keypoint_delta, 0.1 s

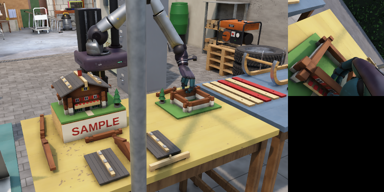R 235 538 1385, -18 98 -9, 48 1 -88, 28, tips 15 25 125, 24 68 125, 7 68 125, -10 41 60, -22 40 55. Base. Camera 616, 0 38 92, 100 0 0

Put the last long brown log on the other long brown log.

R499488500494500513508501486t499492500i500508500m500508500r500499505l501499505 B500500500
